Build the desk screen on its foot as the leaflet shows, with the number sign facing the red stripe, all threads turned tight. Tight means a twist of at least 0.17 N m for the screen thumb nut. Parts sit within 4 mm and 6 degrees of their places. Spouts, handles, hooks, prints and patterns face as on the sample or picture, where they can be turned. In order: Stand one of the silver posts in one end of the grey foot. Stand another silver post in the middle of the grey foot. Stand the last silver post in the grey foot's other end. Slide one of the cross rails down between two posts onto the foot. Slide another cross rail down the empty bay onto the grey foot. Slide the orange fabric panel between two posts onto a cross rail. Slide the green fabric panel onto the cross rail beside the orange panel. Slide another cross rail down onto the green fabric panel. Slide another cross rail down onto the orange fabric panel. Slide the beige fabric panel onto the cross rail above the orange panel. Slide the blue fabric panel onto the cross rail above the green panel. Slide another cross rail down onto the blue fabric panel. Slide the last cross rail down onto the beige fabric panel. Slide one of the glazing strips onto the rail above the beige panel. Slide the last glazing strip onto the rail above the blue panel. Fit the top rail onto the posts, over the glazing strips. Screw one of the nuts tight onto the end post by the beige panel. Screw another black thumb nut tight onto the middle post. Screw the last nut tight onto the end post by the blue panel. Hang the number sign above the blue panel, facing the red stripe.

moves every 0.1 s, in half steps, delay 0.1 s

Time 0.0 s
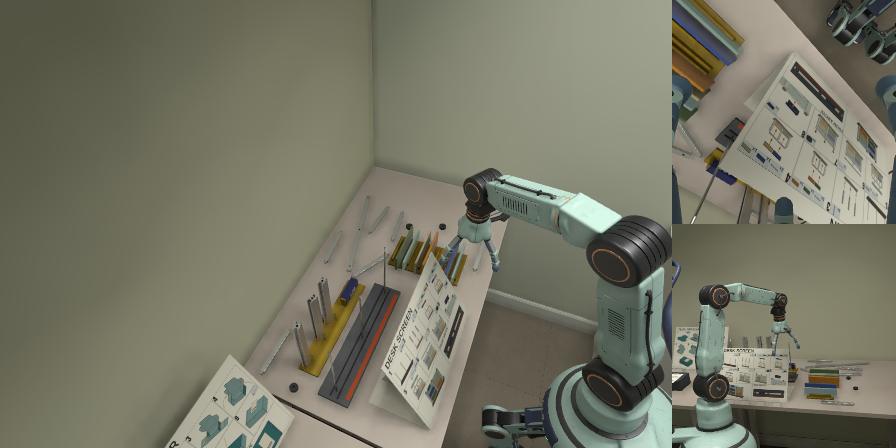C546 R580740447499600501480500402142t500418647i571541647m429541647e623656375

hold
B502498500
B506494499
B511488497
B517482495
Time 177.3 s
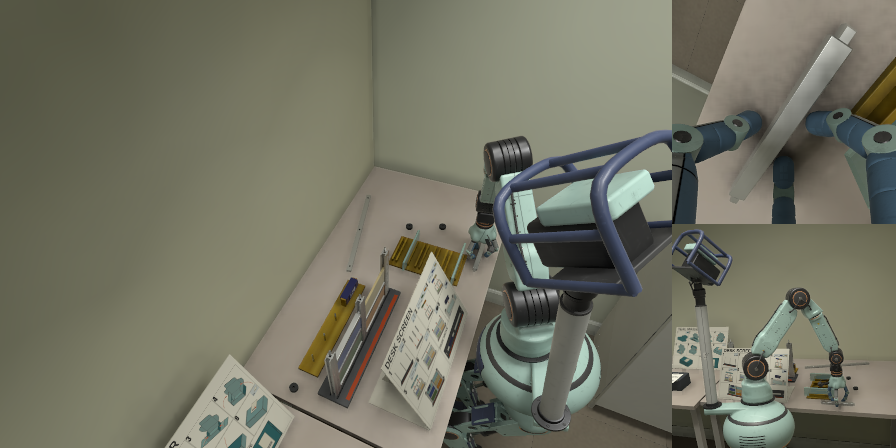C546 R613812508503600499410503544039t500472647i524514646m476513646e599674468

R500504500t500513500i491495501m510495501
hold
Rt500509499i490494500m510495500
R501506498t500502499i495497499m501499499
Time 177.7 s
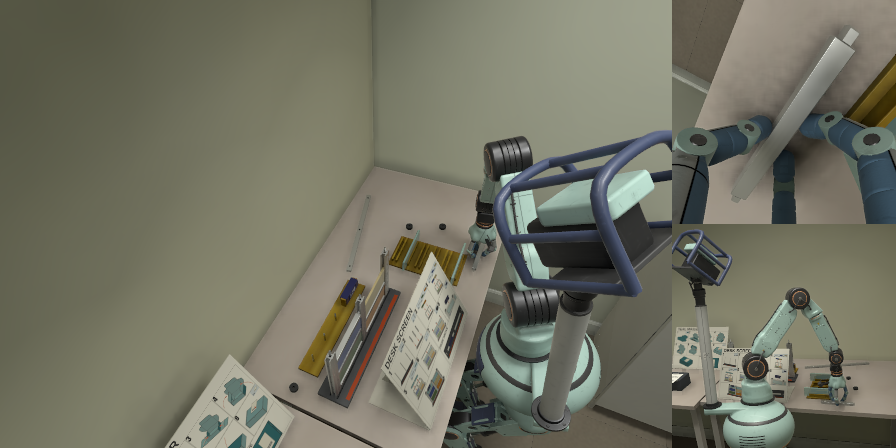C546 R612812508503600500410503544023t500481648i517511647m483510647e599674468

Rt500506498i496497498m504497498
Rt500513495i490493495m511492494
Rt500518492i484489491m518488490
Rt500519491i482487489m519487489
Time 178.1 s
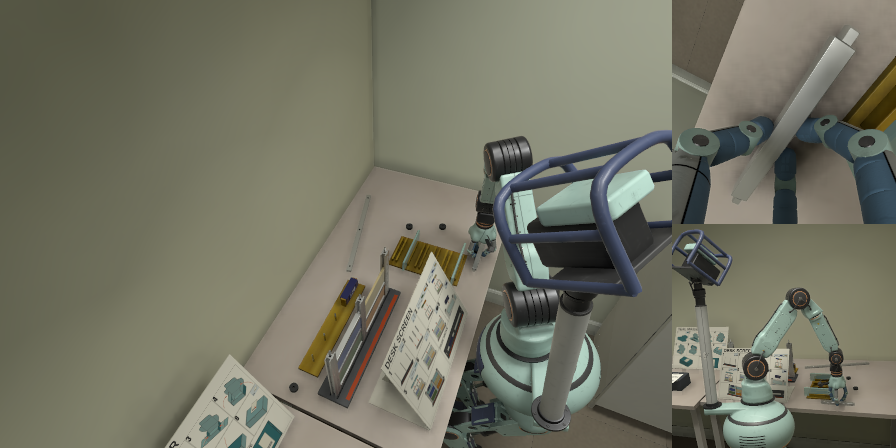C546 R613812508503600499410503544015t500483647i512510645m489510645e599674468

Rt500518491i487487491m513487491
Ri489489491m511488491
Rm510488492
hold
Ri491488492m509488492
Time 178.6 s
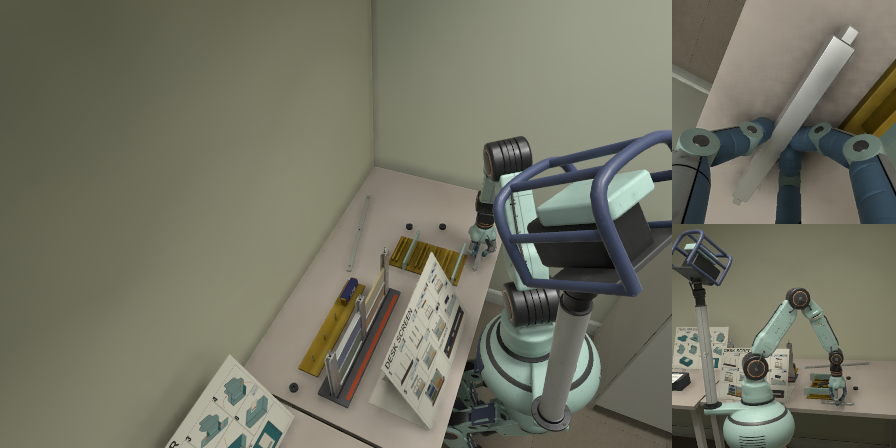C546 R613812508503600499410503544011t500483647i507509643m494510643e599674468

R500494500
R500476500
R500448500
R500420500
R498402499
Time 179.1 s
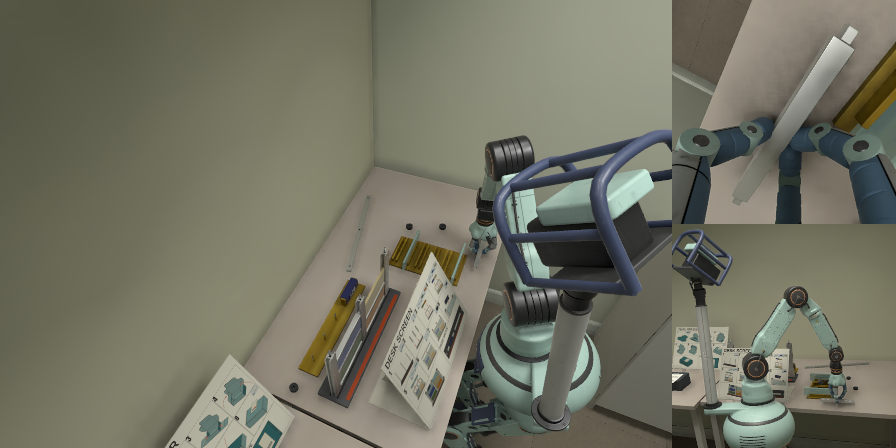C546 R613807508503600499410503544011t500483647i507509643m494509643e599671464

R495394497i492488493m509487492
R487392493
R479394488
R468400480
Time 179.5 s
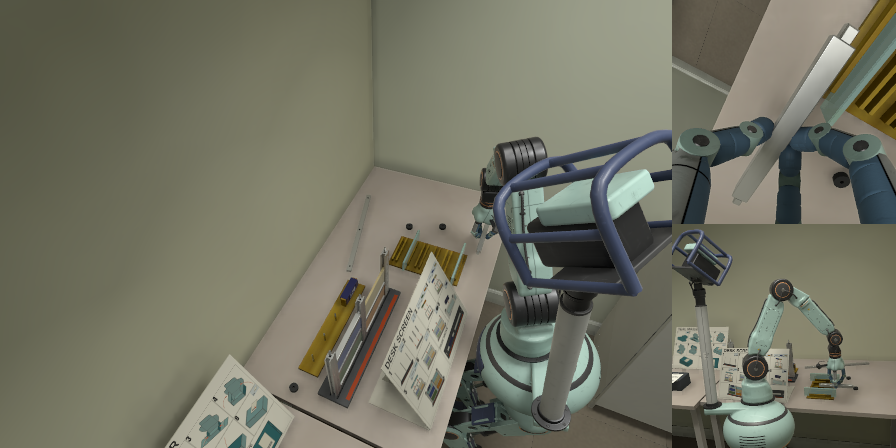C546 R611782506503600500410503544011t500483647i507509643m494509643e598659443

R458406473
R446416466i493487493m508486492
R435424461
R427432455
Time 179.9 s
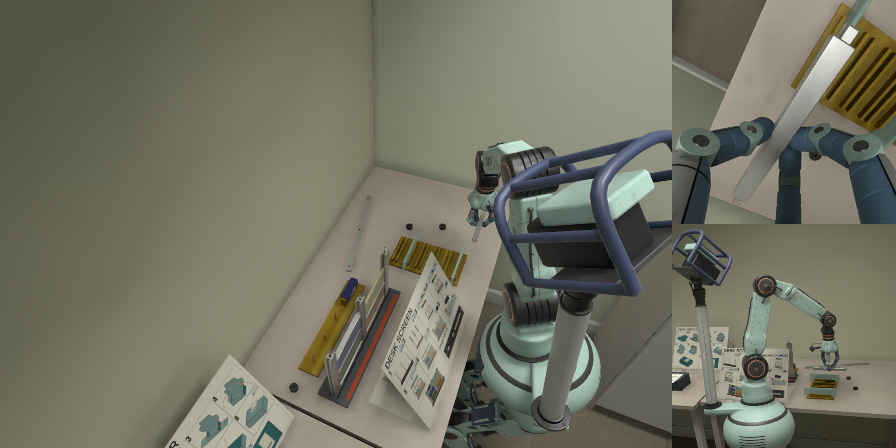C546 R601762500503600500410503544010t500483647i507509643m494509643e596654424

R424442451
R420450450
R416456450
R412460447
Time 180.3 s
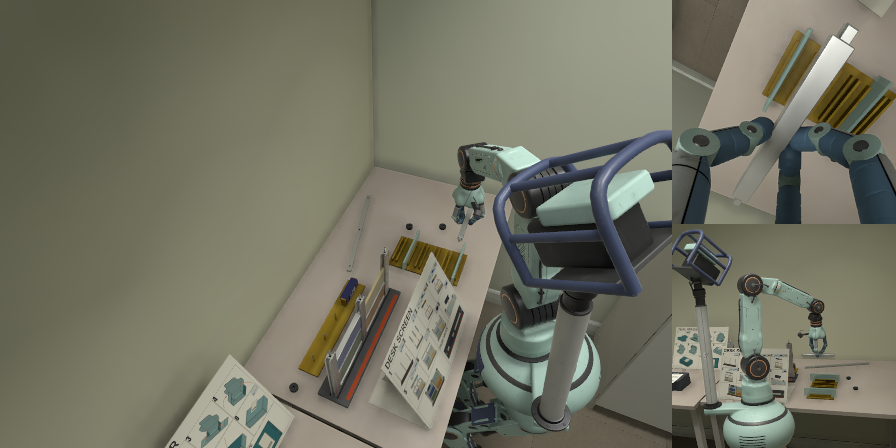C546 R584750489503600500410503544010t500483647i507509643m494509643e597652411

R412464444500502503500t500519490i494486493m507485492
R412468444
R407472444
R405480444498500503500
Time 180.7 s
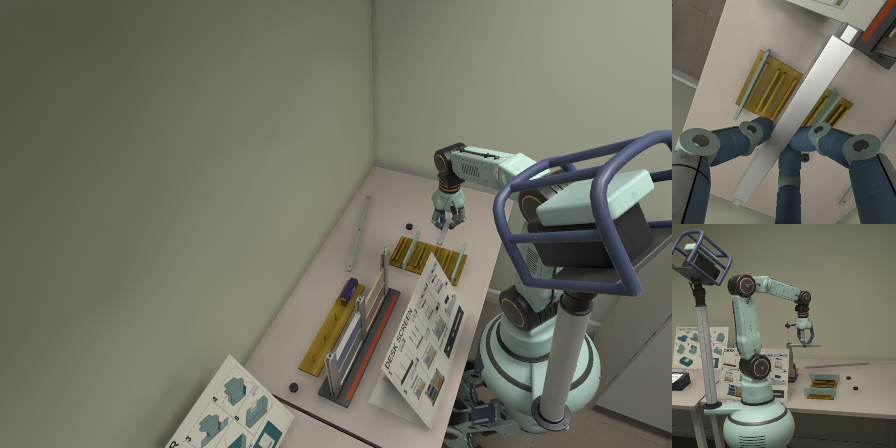C546 R565742477503600501411502545010t500483647i507509643m494509643e601651404

R405486444
R405492447
R402498445499500504500
R402502445
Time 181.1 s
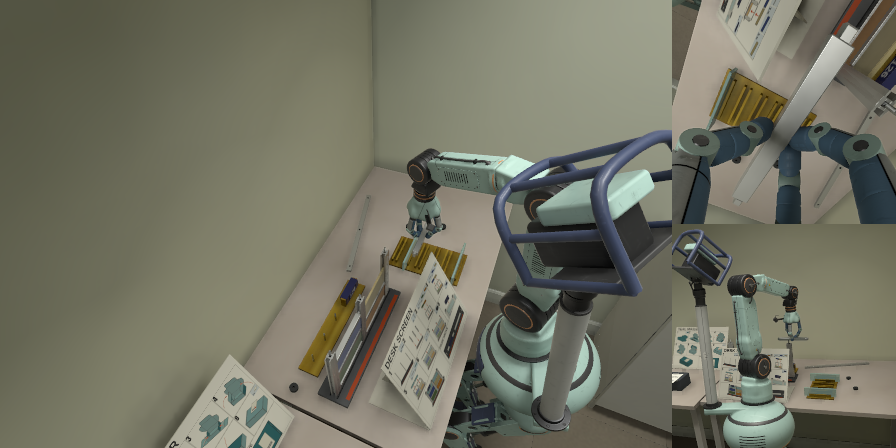C546 R545739465502600500411502545010t500483647i507509643m494509643e602651407

R403506443
R403510443498500503500
R407516448i495486494m506485493
R416526452499500504500
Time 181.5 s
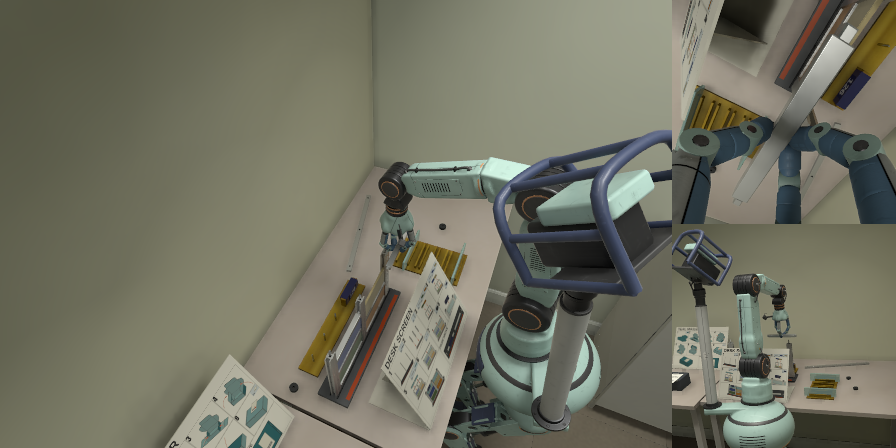C546 R525740453501600500411501545010t500483647i507509643m494509643e594653413

R429540459
R449548471
R472550485
R489536495
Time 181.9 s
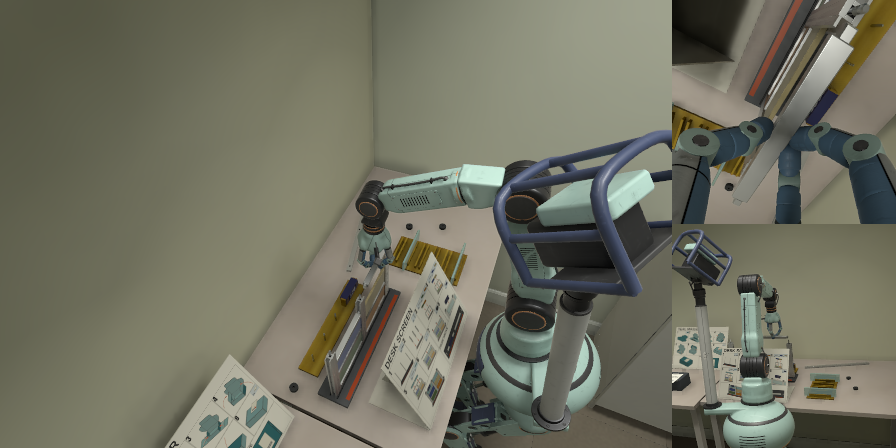C546 R512746446500600500411500545010t500483647i507509643m494509643e587654416

R497518498
hold
hold
Ri496486495m505484493
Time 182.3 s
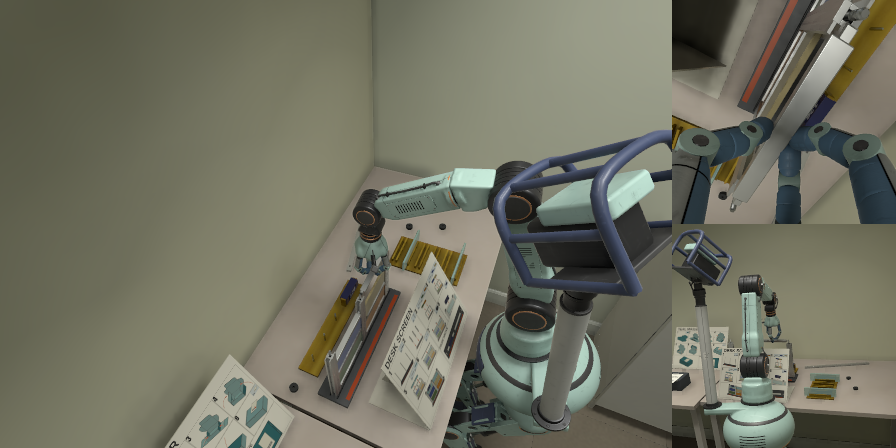C546 R511751446499600500411499545010t500483647i507509643m494509643e585655416

R500502500
R500506500499502502500
R502510501
R502512501
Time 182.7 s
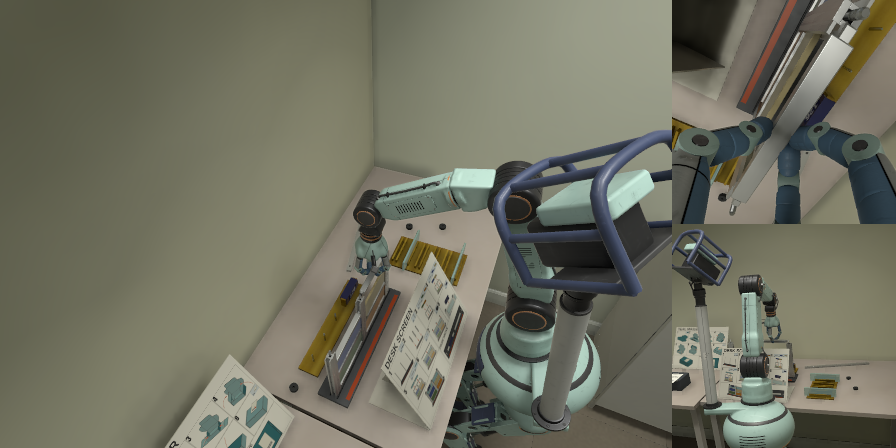C546 R511753446498600499411499546010t500482647i507508644m493509643e585655417

R500512500
R500512500
R500510500
R500510500
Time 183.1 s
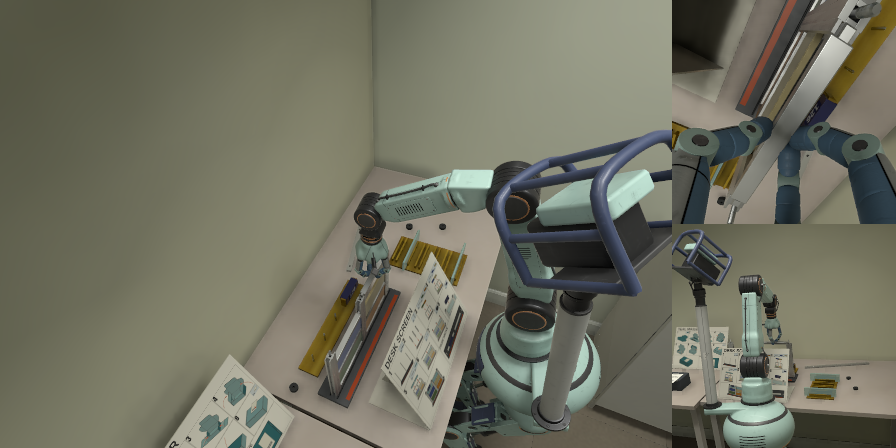C546 R511755446498600499411499546010t500482647i507508644m493509643e584655417

hold
hold
Rt500521489i497486495m504484494
hold
R500504500
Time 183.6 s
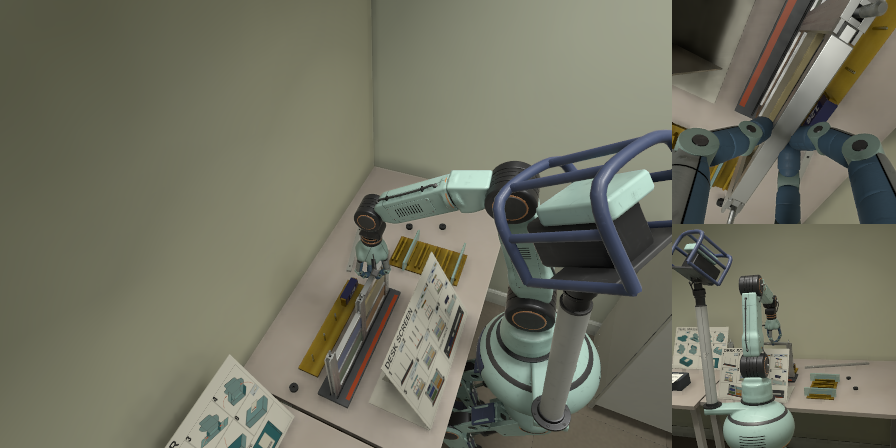C546 R511756446498600499411499546010t500482647i507508644m493509643e584656417

R500520500497500500500
R500540500
R499554502
R499554502499498502500
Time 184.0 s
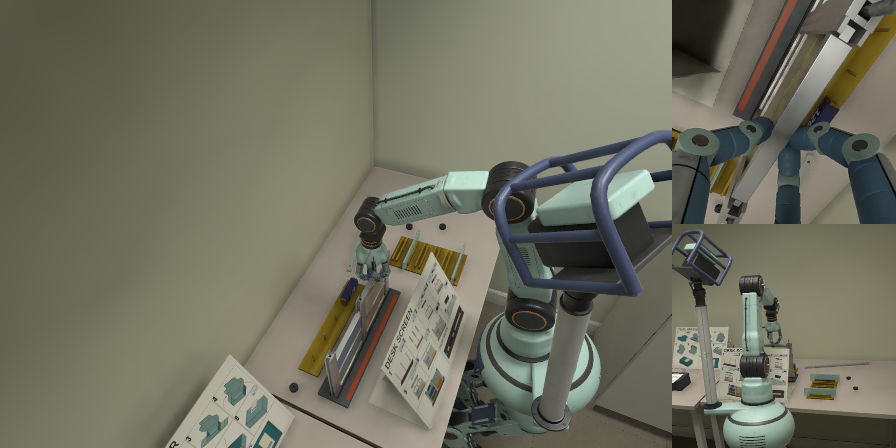C546 R511762446498600498411499546010t500482647i507508644m494509643e580657419

R500540500
R500524500500500500500
R501510498
hold
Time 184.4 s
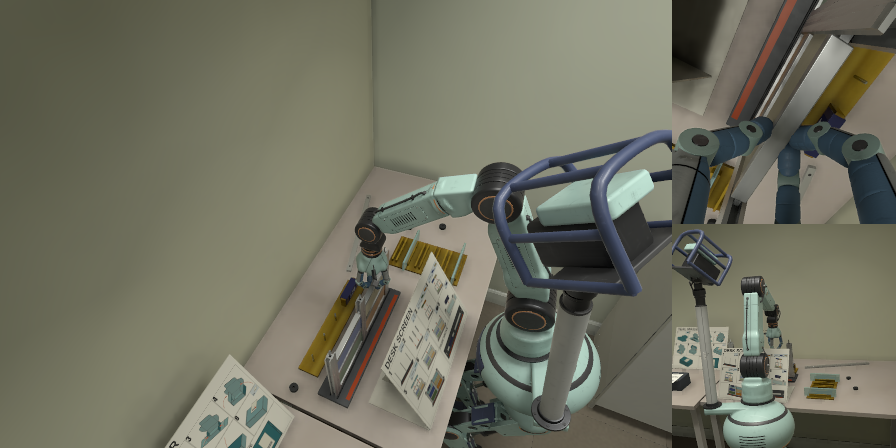C546 R511769446498600497411499545010t500482647i507508644m494509643e578658420

hold
Rt500519490i496491496m505488495
Rt500509496i499495498m502495498
Rt500499500i501500500m499500500
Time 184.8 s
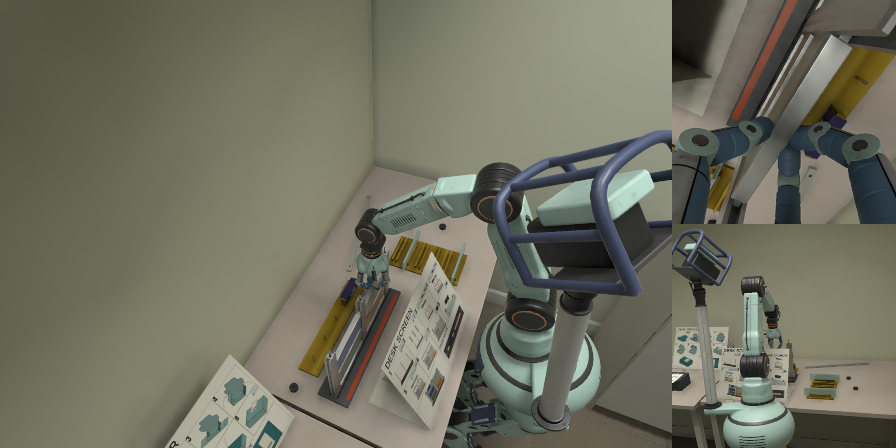C546 R511770446498600498411499545011t500482647i508509644m494509644e577658420

Rt500497500i502501500m498501500
Rt500496500i504502500m496502500
Rt500491499i512505501m487505501
Ri514504502m485504502
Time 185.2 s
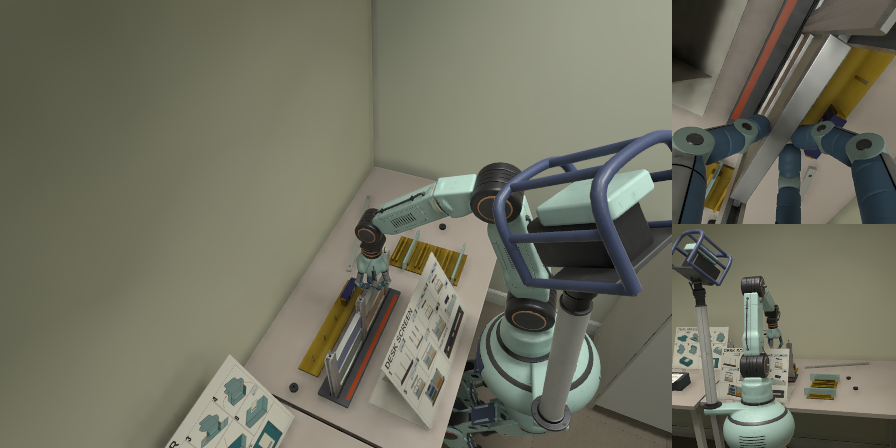C546 R511770446498600498411499545017t500478647i510510644m491511644e578658420

Rt500496499i511503502m488503502
Rm494501502
Rt500501500
R500498500i501500501m499500501
R499486502
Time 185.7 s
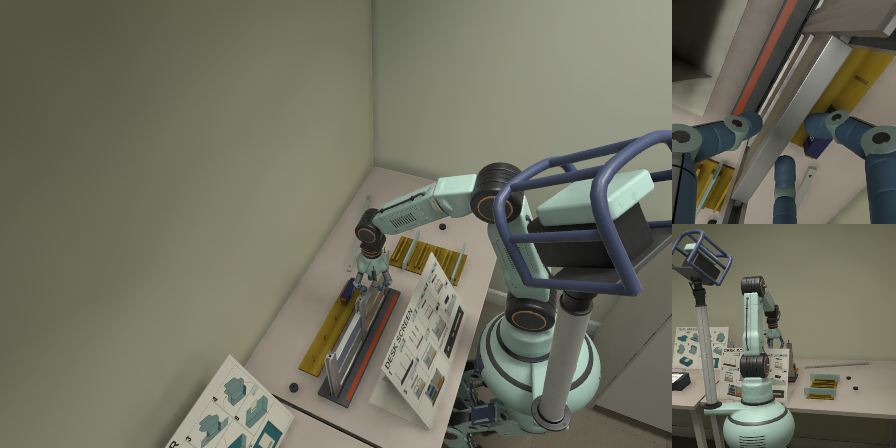C546 R511770446498600498411499545037t500473646i522514646m477514646e578658420

R500470503
R504446508
R506424516
R513416534
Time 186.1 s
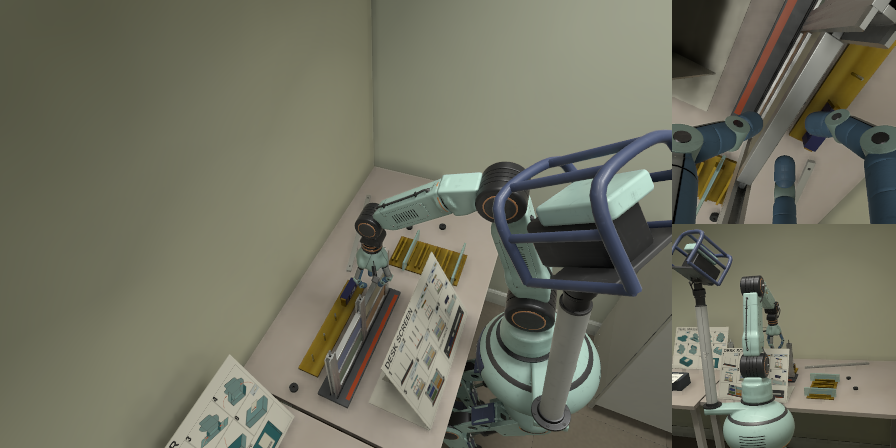C546 R511761447498600498411499545038t500473646i523514647m477514647e583656418

R520420554
R528440574
R534460586
R541482593
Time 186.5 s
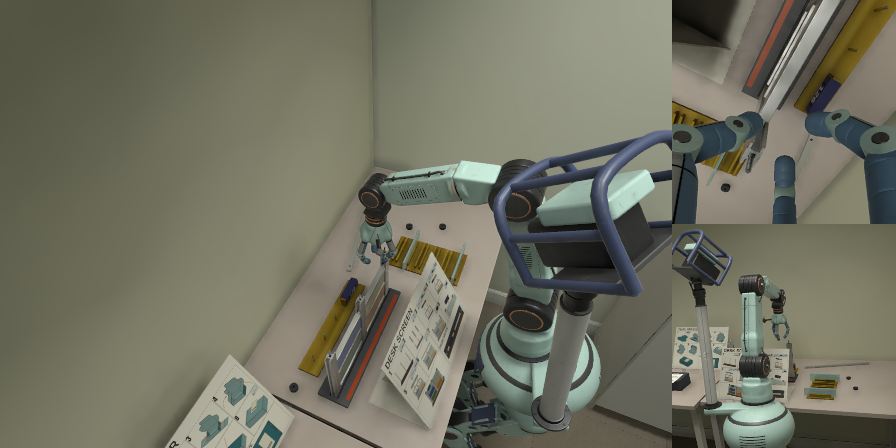C546 R516745460497600497411499545038t500473646i523514647m477514647e587655418

R546500594503500500500
R551516590
R553528587
R552538582502498497500
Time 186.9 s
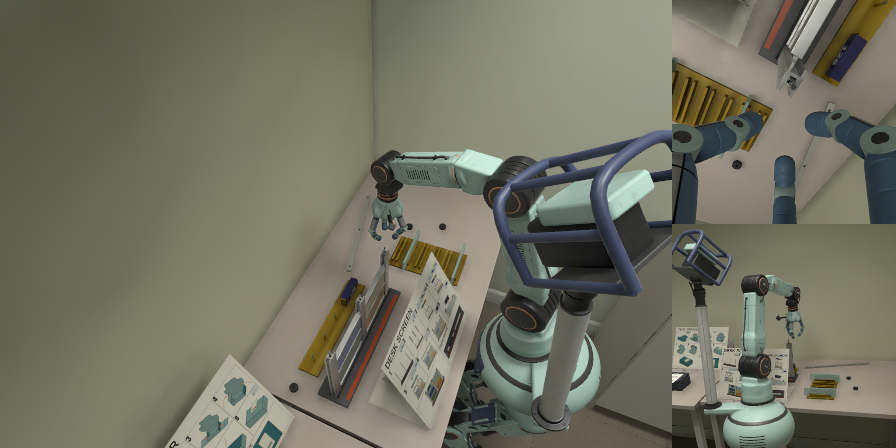C546 R527746480497600498411499545038t500473646i523514647m477514647e585656424

R553548580
R553554574504500498500
R552562569
R546568560503498500500
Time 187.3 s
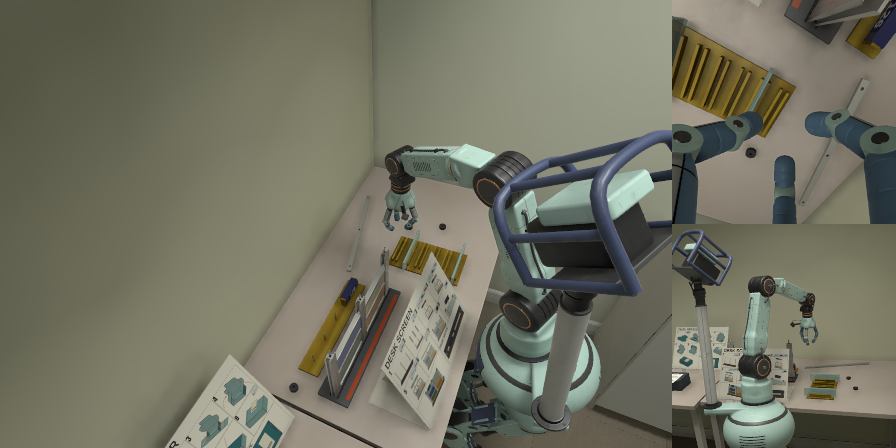C546 R537755495498600499410499544038t500473646i523514647m477514647e583658431

R542576555
R535582544
R527590534503500500500
R520592524
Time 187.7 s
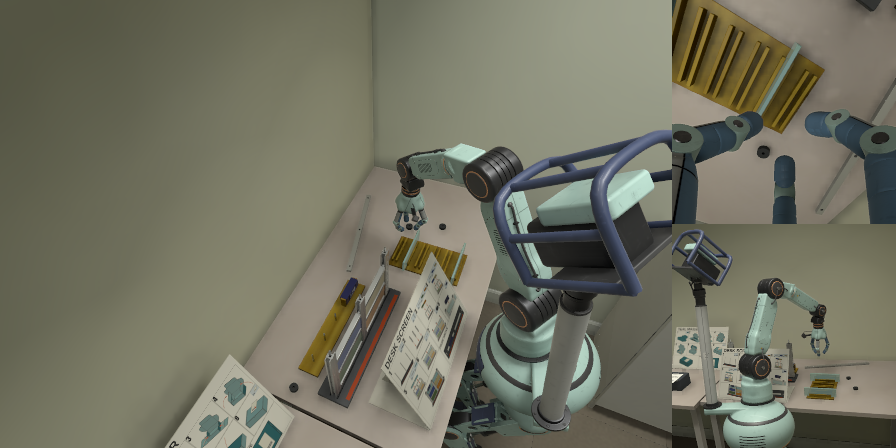C546 R547773508499600500410499543038t500473646i523514647m477514647e579665445

R511588515
R507574507
R502554501
R500532500
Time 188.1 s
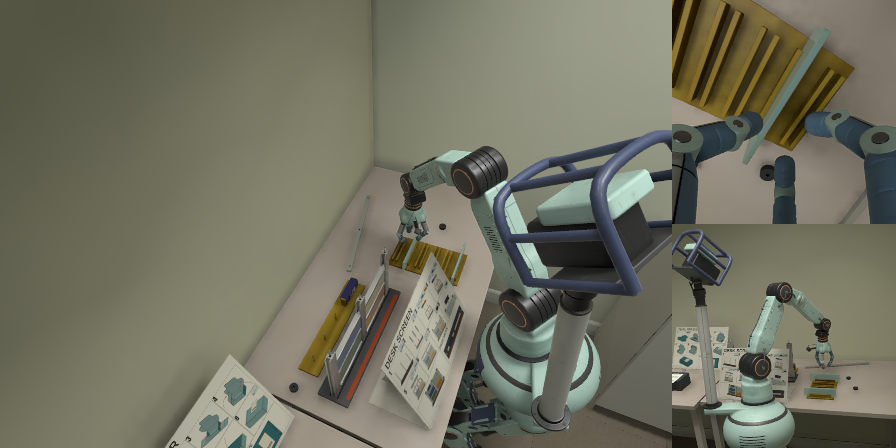C546 R549791511499600500410499543038t500473646i523514647m477514647e575671453

hold
hold
hold
hold
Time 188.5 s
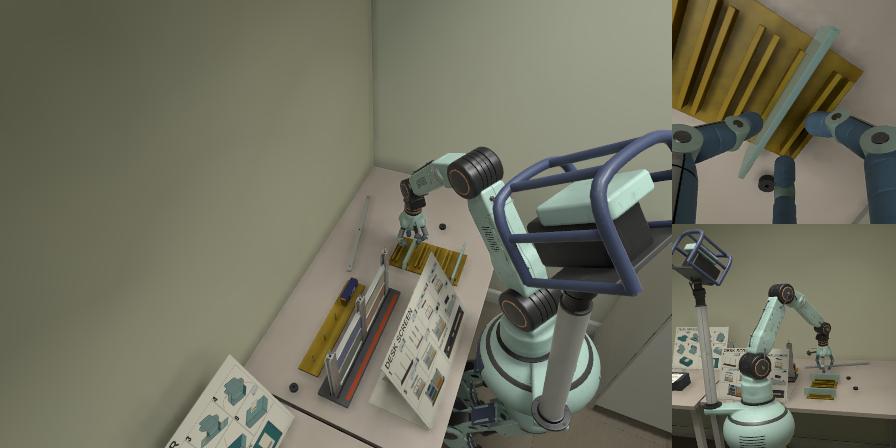C546 R549794511499600501410499543038t500473646i523514647m477514647e575672453

R501510498t500504500i496497500m504497500
R501522498
R501532498t500505500
R500538500t500503499i496498498m504498498
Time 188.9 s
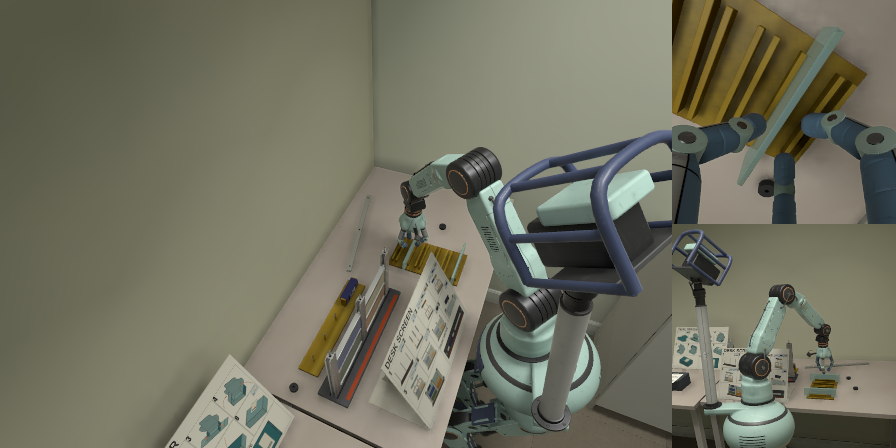C546 R549798511499600501410499543030t500477646i520511647m480512647e574673455

R500540500t500508497i490494495m510494495
R500534500t500502499i496498498m504497498
R498520499t500506498i492495497m508495497
Rt500496502i505503503m495503503
